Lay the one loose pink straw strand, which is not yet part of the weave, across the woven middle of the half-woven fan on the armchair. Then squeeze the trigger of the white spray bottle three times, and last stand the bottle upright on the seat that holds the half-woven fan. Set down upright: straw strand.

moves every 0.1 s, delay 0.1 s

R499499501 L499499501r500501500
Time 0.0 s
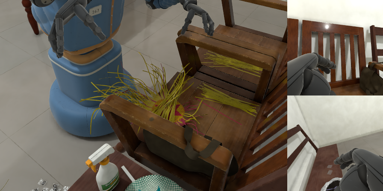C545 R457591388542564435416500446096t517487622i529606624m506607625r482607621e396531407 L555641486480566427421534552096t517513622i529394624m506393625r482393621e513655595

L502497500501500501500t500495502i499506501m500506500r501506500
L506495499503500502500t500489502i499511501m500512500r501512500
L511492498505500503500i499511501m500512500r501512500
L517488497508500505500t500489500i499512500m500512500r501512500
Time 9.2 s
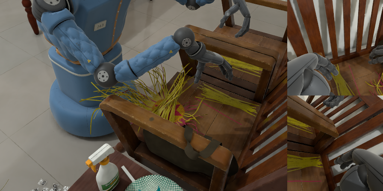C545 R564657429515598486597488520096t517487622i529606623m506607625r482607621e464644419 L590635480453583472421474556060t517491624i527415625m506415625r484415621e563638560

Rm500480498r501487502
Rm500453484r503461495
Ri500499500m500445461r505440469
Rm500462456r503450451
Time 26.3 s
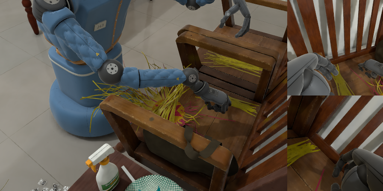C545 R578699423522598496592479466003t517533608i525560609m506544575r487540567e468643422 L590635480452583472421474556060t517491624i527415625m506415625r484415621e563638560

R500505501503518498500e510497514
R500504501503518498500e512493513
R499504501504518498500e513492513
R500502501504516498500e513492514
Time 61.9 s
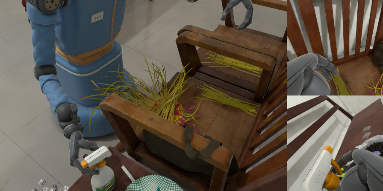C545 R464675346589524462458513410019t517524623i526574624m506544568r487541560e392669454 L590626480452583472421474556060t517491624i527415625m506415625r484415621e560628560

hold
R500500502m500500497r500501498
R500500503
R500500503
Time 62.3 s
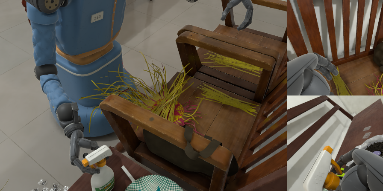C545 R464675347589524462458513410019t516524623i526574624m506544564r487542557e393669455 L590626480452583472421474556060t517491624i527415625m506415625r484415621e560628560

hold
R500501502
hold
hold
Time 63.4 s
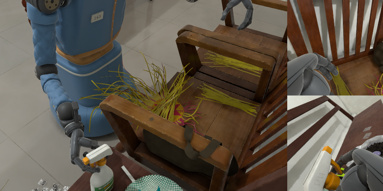C545 R464674348589524462458512410019t515525623i526575624m506544563r487542557e393670455 L590626480452583472421474556060t517491624i527415625m506415625r484415621e560628560

R498501498t500499500
R498502497t500502499i500498500
R498502496t501502499i500498500
R498501496t501492500i500504501m500499504r500499503
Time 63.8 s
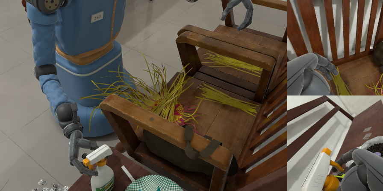C545 R464674346589524461458512410028t515518624i527581624m506544563r487542557e392669454 L590626480452583472421474556060t517491624i527415625m506415625r484415621e560628560

R498501497t502485500i501511501m500500506r500499505
R498501497t502482499i501514500m500501507r500499505
R498499497t501490500i501512500m500500506r500499506
Rt501498500i501507500m500500505
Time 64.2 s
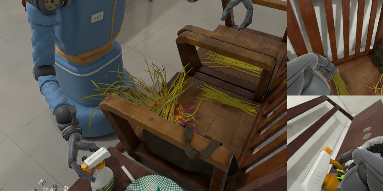C545 R463675344589524462458513410048t516504624i528593625m506544569r487541562e392669452 L590626480452583472421474556060t517491624i527415625m506415625r484415621e560628560

Rt500502500i500502500r500500503
R499498500t500502500i500496500m500500502
Ri500495500r500500501
Ri500496500
Ri500497500
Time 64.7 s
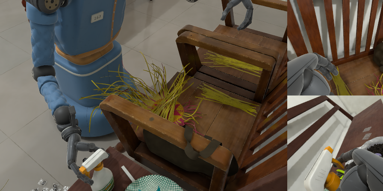C545 R462675344589524462458513410051t517502623i528596625m506544575r487540566e391669452 L590626480452583472421474556060t517491624i527415625m506415625r484415621e560628560

R499498500t500506500i500499500
R499498498
R498498497t500505500
R498499497t500505500
R498499498
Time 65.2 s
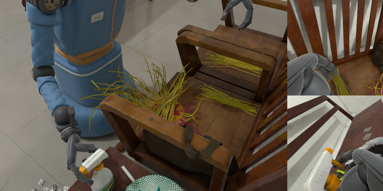C545 R462675343589524462458513410045t517507623i528595625m506544575r487540567e391669451 L590626480452583472421474556060t517491624i527415625m506415625r484415621e560628560

Rt500504500
Rt500503500
R500499502
hold
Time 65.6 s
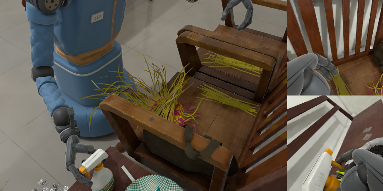C545 R462675342589524462458513410041t517512623i528595625m506544575r487540567e391668450 L590626480452583472421474556060t517491624i527415625m506415625r484415621e560628560

R500499503t500501500
R501499503
R501498503
Rt500498500i500496501
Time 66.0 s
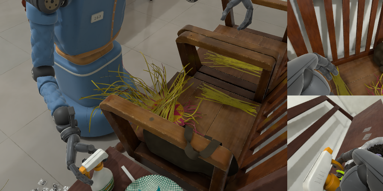C545 R462675343589524462458513410040t517513623i528595625m506544575r487540567e391669451 L590626480452583472421474556060t517491624i527415625m506415625r484415621e560628560

Rt500506500i499488501m500500498r500500498
Rt501516498i498478500m500500497r500500497
Rt501523496i498474498m500500497r500500497
Rt502521496m500500497r500500497
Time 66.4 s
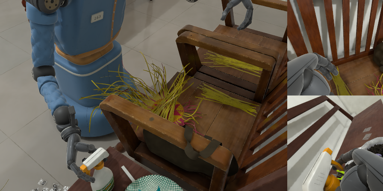C545 R462675343589524462458513410032t517517623i527585625m506544573r487540565e391669451 L590626480452583472421474556060t517491624i527415625m506415625r484415621e560628560

Rt502527494i498478496m500500497r500500497
Rt501528493i498479495m500500497r500500497
Rt501528492i498479495m500500497r500500497
Rt501527492m500500497r500500497
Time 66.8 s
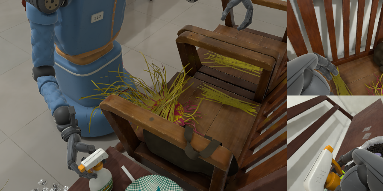C545 R462675344589524462458513410019t518524623i526574624m506544569r487540561e391669451 L590626480452583472421474556060t517491624i527415625m506415625r484415621e560628560

Rt501514497i500491499m500500499r500500499
Rt501500500i500500501m500500502r500500502
Rt501499500i500501501
Rt501500500i500500499
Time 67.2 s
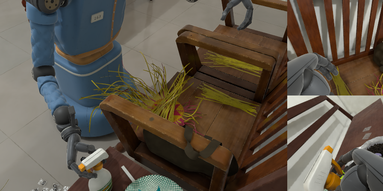C545 R462675344589524462458513410022t517521624i526576624m506544567r487540559e391669451 L590626480452583472421474556060t517491624i527415625m506415625r484415621e560628560

R500500501t501503499i500498499
Rt501503499i500498499
Rt501494500i501504501m500500502r500500502
Rt501486500i501511501m500500504r500500504
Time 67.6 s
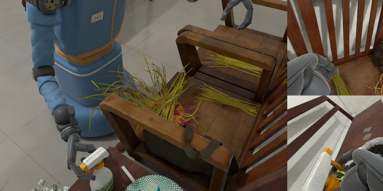C545 R462675343589524462458512410031t517515623i527582624m506544569r487540561e391669451 L590626480452583472421474556060t517491624i527415625m506415625r484415621e560628560

Rt500481500i501515501m500500504r500500504
Rt499488500i501513500m500500503r500500503
Rt499496500i500505500m500500502r500500502
Rt500501500i500496500
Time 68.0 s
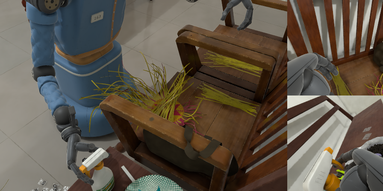C545 R462675344589524462458513410053t517500624i528595625m506544573r487540565e391669451 L590626480452583472421474556060t517491624i527415625m506415625r484415621e560628560

hold
Rt500501500
Ri500499500
hold
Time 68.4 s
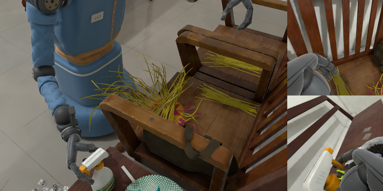C545 R462675344589524462458513410053t517499624i528593625m506544574r487540566e391669451 L590626480452583472421474556060t517491624i527415625m506415625r484415621e560628560

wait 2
R499499499
hold
R499498499
R498498498
R498499497
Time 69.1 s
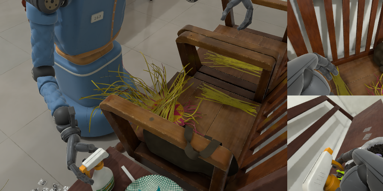C545 R462675343589524462458513410053t517499624i528593625m506544574r487540566e391669451 L590626480452583472421474556060t517491624i527415625m506415625r484415621e560628560

R498499497
hold
hold
hold
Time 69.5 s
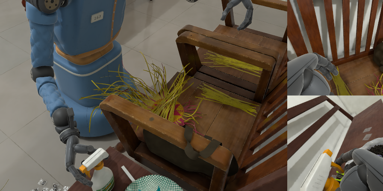C545 R462675342589524462458513410053t517499624i528593625m506544574r487540566e391668450 L590626480452583472421474556060t517491624i527415625m506415625r484415621e560628560

Rm500500501
Rt500497500i500504500m500501512
Rt500493499i501508499m500515534
Rt500490498i501510499m500538545
Rt500491499i501505500m500557535
Rt500494499i500504499m500542516
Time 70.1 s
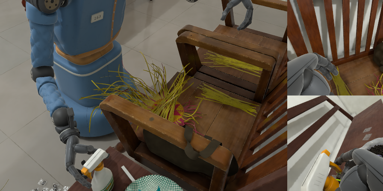C545 R462675342589524462458513410070t517493623i529602624m506558610r487540566e391668450 L590626480452583472421474556060t517491624i527415625m506415625r484415621e560628560

Ri500502499m500524501
Rm500512499
hold
hold
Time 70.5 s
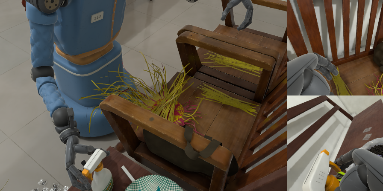C545 R462675342589524462458513410096t517487622i529602625m506603625r487540566e391668450 L590626480452583472421474556060t517491624i527415625m506415625r484415621e560628560

hold
R499500501499499501500t500502501i500501500m500498500
R500503501497499503500t500505502i500497500m500495500
R501507502496499505500
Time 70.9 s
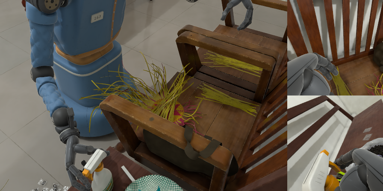C545 R462675342589524462458512410096t517487622i529602625m506607625r487540566e390668450 L590626480452583472421474556060t517491624i527415625m506415625r484415621e560628560

R501509504495498506500t500505501i500496500m500496500
R500510504494497506500t500506501i500496500m500496500
R501509504494497506500t500506500i500496500m500496500
R501507503496498505500i500497500m500495500
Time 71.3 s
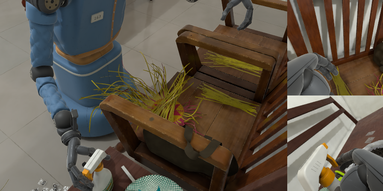C545 R462680343588529463461501408088t517494624i528597625m506601625r487540566e390668450 L590626480452583472421474556060t517491624i527415625m506415625r484415621e560628560

R500504502497499503500t500503500i500501500m500495500
R500501501t500504500i500502500m500495500
Rt500505500m500495500
Rm500495500
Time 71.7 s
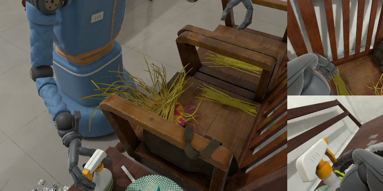C545 R462683344587532463462495407079t517500624i528596625m506595625r487540566e390668451 L590626480452583472421474556060t517491624i527415625m506415625r484415621e560628560

Rt500504500i500501500m500495500
Rt500504500m500495500
Rt500504500m500495500
Rt500504500m500495500
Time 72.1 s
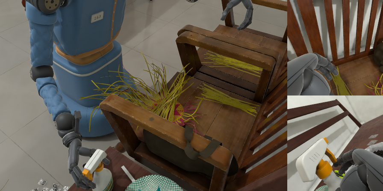C545 R462683344587532463462495407071t517505624i528598625m506588625r487540566e390668451 L590626480452583472421474556060t517491624i527415625m506415625r484415621e560628560

Rt500504500i500501500m500495500
Rt500504500m500495500
Rt500504500m500495500
Rm500495500
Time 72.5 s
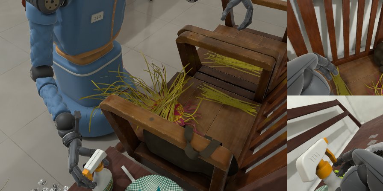C545 R462683344587532463462495407064t517510624i528599625m506582625r487540566e390668451 L590626480452583472421474556060t517491624i527415625m506415625r484415621e560628560

Rt499503500m500495500
Rt499503500m500495500
Rt500503500m500495500
Rt500503500m500495500
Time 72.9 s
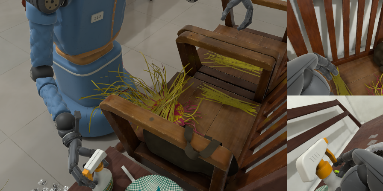C545 R462683344587532463462495407057t517514624i528599625m506576625r487540566e390668451 L590626480452583472421474556060t517491624i527415625m506415625r484415621e560628560

Rm500500499
Rt500503500
Rm500501500
Rt500503500
Rt500503500
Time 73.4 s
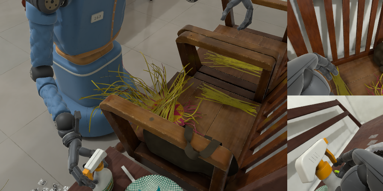C545 R462683344587532463462495407053t517518624i528599625m506575625r487540566e390668451 L590626480452583472421474556060t517491624i527415625m506415625r484415621e560628560

R500497501
R500495500t500501499i500499500m500498499
R499491500t501510498i500494501m500493498r500500498
R499486500t502519496i499489502m500489497r500500497e495498495
R499484501t502520495i499489501m500490497r500500497e495498495
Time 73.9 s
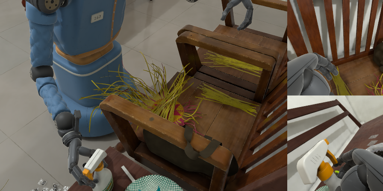C545 R462682344587532463462495407050t517520623i528598625m506574624r487540566e390668451 L590626480452583472421474556060t517491624i527415625m506415625r484415621e560628560

R500482500t502519495i499490500m500491497r500500497
R500486501t504519495m500490497r500500497
Rt504520495m500489497r500500497
Rt505521494i500495500m500488497r500500497
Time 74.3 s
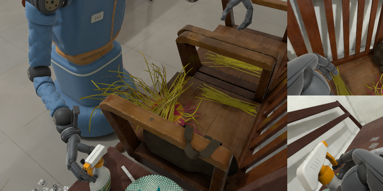C545 R463676344587532463462495407038t515525623i527589626m506570623r487540562e388668450 L590626480452583472421474556060t517491624i527415625m506415625r484415621e560628560

Rt505522494i500495500m500488497
R499497500r500501498
R499492500
R499485501
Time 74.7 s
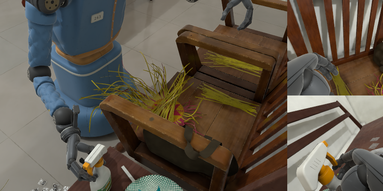C545 R462676344587532463462495407037t515525623i527588625m506569624r487540559e388667450 L590626480452583472421474556060t517491624i527415625m506415625r484415621e560628560

R500473502501500500500m500488496r500501499
R500463501502500499500
R500453501502500499500
R501447502502500499500t505522494r500501499
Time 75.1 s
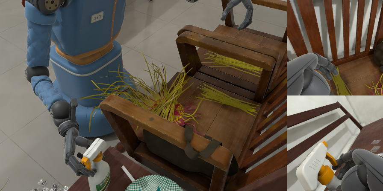C545 R462666344587532463462497407037t515525623i527588625m506569624r487542557e386667447 L590626480452583472421474556060t517491624i527415625m506415625r484415621e560628560

R501442502502500498500e498492475
R501443502502499498500e498490471
R504445505502499499500e503489471
R508447509501498499500e508489470
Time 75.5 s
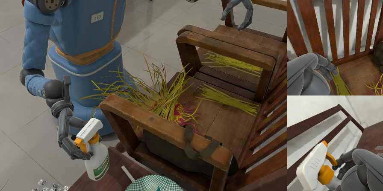C545 R463642345588532465463501407037t516525623i527588625m506569624r486543557e385663438 L590626480452583472421474556060t517491624i527415625m506415625r484415621e560628560

R513449513501496499500e511489470
R518453517501495499500e514488469
R524457521500494499500
R529465523500493500500
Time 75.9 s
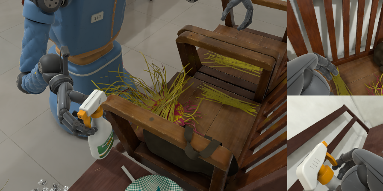C545 R469620350590531470467503406037t516525623i527588625m506569624r486543557e389658425 L590626480452583472421474556060t517491624i527415625m506415625r484415621e560628560

R534474523499491500500
R538483525499490500500
R542491526500490500500e526496490
R545495526500489500500e527497493
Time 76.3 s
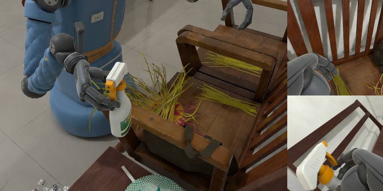C545 R485610361593531481479503402037t516525623i527588625m506569624r486543557e399654416 L590626480452583472421474556060t517491624i527415625m506415625r484415621e560628560

R546497526500489500500e529498496
R546498526500489499500e531499498
R546498526500489499500e531498499
R546498526500489500500
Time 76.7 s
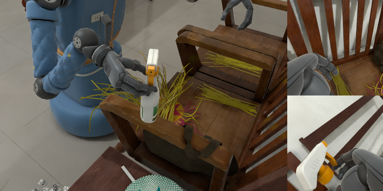C545 R506609373595531497496503400037t516525623i527588625m506569624r486543557e412653413 L590626480452583472421474556060t517491624i527415625m506415625r484415621e560628560

R545496526500489500500
R545497526500489500500
R546498526500489499500
R546499526500489499500
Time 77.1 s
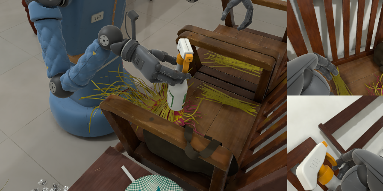C545 R524609383594532511511503401037t516525623i527588625m506569624r486543557e426651414 L590626480452583472421474556060t517491624i527415625m506415625r484415621e560628560

R545501526500490500500e529492505
R544504526500491500500e528492506
R543509526500492500500e527494510
R543513526501493500500e522491505
